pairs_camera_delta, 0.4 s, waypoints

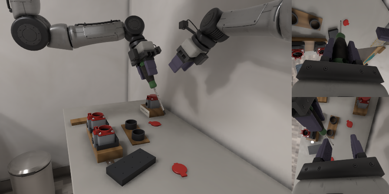R 116 -109 631, -51 55 66, 70 -19 69, 50. L 10 -83 647, 32 94 -8, 54 -25 -80, 33. Base. Camera 372, 4 -95 -30

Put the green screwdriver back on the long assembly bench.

R: position x=+0 y=+0 z=+0 | L: position x=+40 y=-6 z=+37 rotation rx=+8.4 ry=+38.1 rz=-10.0 grip=-33 | base forward=+0 left=+0 turn_left=+0.0
